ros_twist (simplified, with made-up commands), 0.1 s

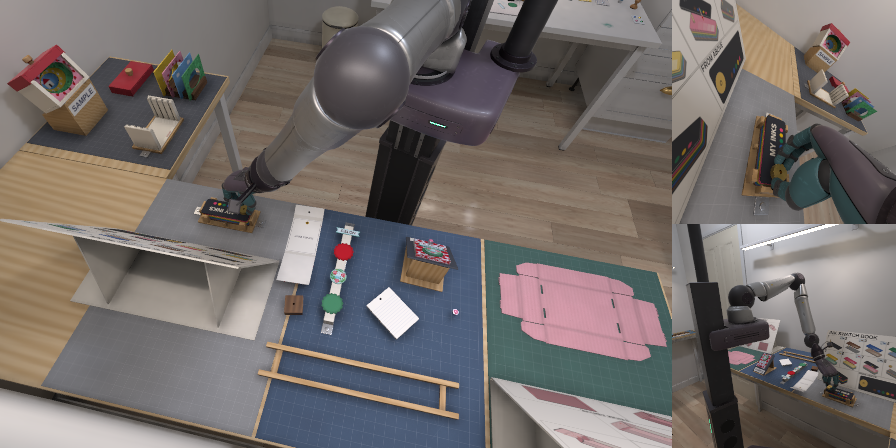R 355 -264 912, 0 0 -100, -5 -100 0, 16, tips 15 31 124, 24 62 125, 7 62 125, -10 43 56, -22 42 51. Base. Camera 712 165 1644, -50 -24 -83, -49 87 4

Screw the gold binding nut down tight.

twist: {linear: {x: 0.009, y: 0.003, z: 0.000}, angular: {x: 0.01, y: -0.01, z: -1.54}}
gripper: {position: 0.001}
thumb: {thumb_x: 0.000, thumb_y: 0.000, thumb_z: 0.000}
index: {index_x: 0.000, index_y: 0.000, index_z: 0.000}
middle: {middle_x: 0.000, middle_y: 0.000, middle_z: 0.000}
ring: {ring_x: 0.000, ring_y: 0.000, ring_z: 0.000}
little: {little_x: 0.000, little_y: 0.000, little_z: 0.000}
cmd_vel: {linear: {x: 0.000, y: 0.000}, angular: {z: 0.00}}
